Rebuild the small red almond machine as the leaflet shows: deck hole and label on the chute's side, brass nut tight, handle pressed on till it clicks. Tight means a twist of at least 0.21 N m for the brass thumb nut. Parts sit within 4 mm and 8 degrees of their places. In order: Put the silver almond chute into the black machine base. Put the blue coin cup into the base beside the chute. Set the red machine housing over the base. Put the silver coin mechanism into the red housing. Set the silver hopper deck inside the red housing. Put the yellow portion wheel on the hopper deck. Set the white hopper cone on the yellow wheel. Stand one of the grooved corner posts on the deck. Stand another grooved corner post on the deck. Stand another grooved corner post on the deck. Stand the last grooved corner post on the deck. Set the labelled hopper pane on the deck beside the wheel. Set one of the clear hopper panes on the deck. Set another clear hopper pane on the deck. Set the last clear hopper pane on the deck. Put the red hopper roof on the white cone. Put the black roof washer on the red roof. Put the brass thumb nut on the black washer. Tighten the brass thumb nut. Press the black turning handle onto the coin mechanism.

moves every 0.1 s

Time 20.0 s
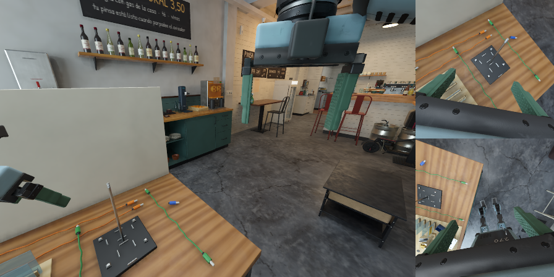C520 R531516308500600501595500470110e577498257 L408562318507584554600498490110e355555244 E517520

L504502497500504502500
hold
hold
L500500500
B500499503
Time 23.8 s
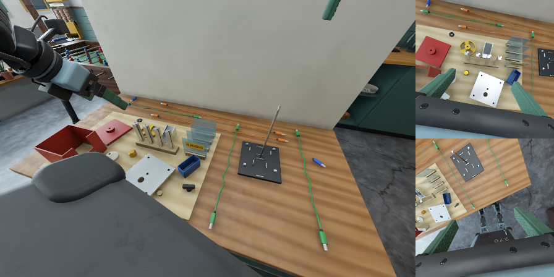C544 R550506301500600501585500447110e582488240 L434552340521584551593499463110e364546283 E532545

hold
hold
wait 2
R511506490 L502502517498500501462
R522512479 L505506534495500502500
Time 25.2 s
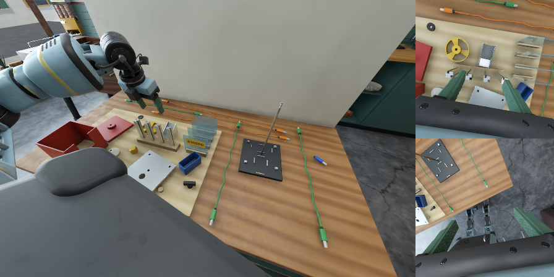C545 R582522272500600502585500447110e617500210 L450584372509597523593500462072e384544314 E532545

R535518467e522521463 L512557524494500503500
R534518468e519522464 L510558521494500503500
R530515472e514519469 L508551516496500502500
R523512477e510516474 L505543511498500501500
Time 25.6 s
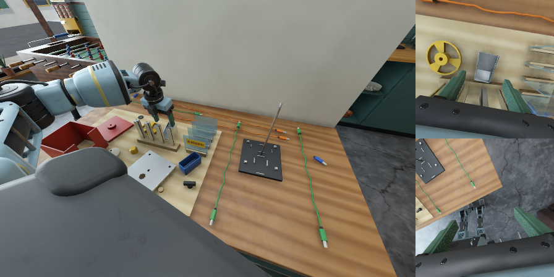C545 R596529258501600502585500447110e625509195 L454608381505599514593500462072e394550322 E532545

R513507487 L503525506499500500500
hold
R500500500
L499500500
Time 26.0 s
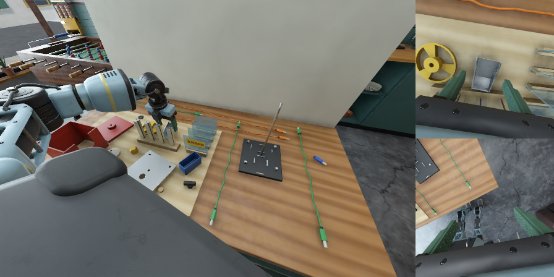C545 R600531255501600501585500447110e627512191 L455614383505599513593500462072e396552324 E532545

L500502500
L500509500
L500517500
L500521501
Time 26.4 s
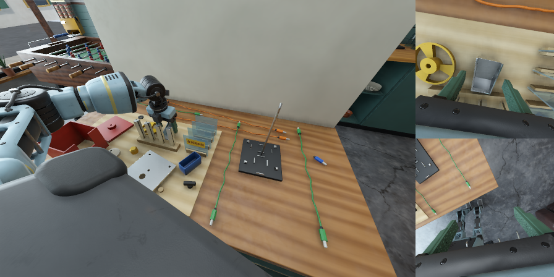C545 R600531255501600501584500446110e626512191 L455618383505599513593500462072e396553324 E532545

L500520501501499499500
L500513500
L499504500500500500500
L500500500
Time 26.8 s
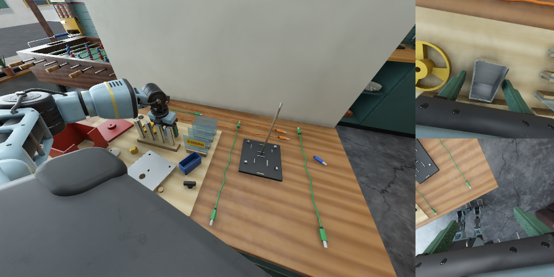C545 R600531255501600501584500446110e626512191 L455623383506599514593500463072e397555324 E532545

L501500500500500500460
L500500500500500500460
L500500500500500500460
L500500500500500500460
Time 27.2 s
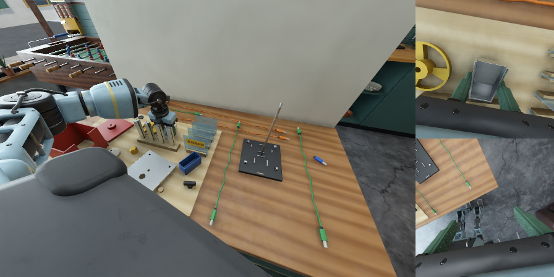C545 R600531255501600501584500446110e626512191 L455623383506599514593500463046e397555324 E532545

L500500500500500500490
L500500500500500500490
L500500500500500500490
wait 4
L500494500
L501486500
L504469503e500489501
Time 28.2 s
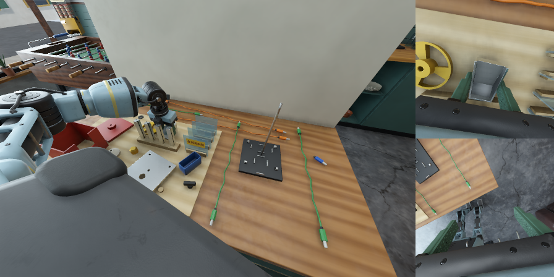C545 R600531255501600501584500446110e626512191 L455622383505599513593500463046e397554324 E532545

L508454504e503484504
L513444504
L517443502
L524444498500499500500
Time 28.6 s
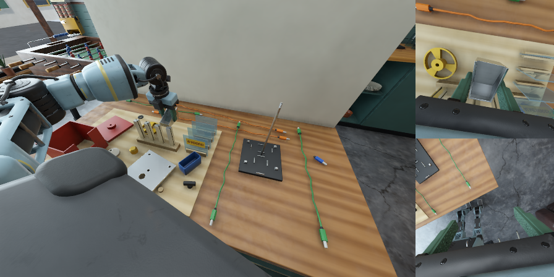C545 R599531255501600501584500446110e626512191 L460599384506599513593500463046e399547326 E532545

L530450492
L539466483500499500500
L547484474500499500500
L550498469500498500500
